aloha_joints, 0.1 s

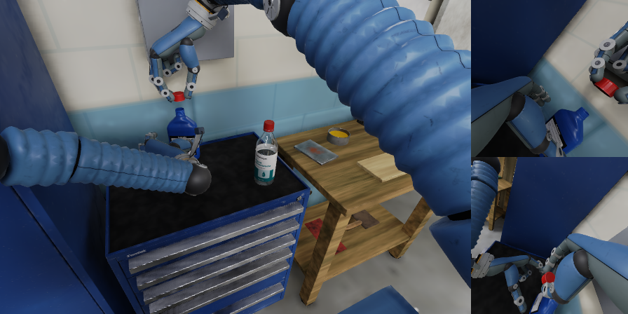R joints 118 -1 -8 32 -136 80 97, 868 -162 1284, 0 0 -100, 25 97 0, 28, tips 26 46 197, 41 98 199, 10 102 200, -19 69 90. L joints 95 -8 52 76 26 80 24, 889 -131 1098, 84 -45 -30, -47 -88 0, 143, tips 27 9 198, 41 -159 200, 11 -159 200, -19 -65 107. Torso joints 383. Camera 106 -37 1563, 75 -32 -58, -39 -92 0
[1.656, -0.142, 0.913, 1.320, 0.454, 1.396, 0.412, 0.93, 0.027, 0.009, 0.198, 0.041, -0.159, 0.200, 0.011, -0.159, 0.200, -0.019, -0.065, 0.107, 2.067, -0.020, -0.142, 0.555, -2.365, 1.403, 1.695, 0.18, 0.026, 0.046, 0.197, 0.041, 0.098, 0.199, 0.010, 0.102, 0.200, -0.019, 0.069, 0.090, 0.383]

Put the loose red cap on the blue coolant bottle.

[1.604, -0.195, 0.904, 1.158, 0.454, 1.316, 0.374, 0.88, 0.027, 0.006, 0.198, 0.041, -0.156, 0.200, 0.011, -0.156, 0.200, -0.019, -0.064, 0.107, 2.069, -0.020, -0.142, 0.563, -2.365, 1.399, 1.691, 0.09, 0.027, 0.067, 0.192, 0.041, 0.090, 0.197, 0.010, 0.089, 0.196, -0.019, 0.069, 0.089, 0.383]
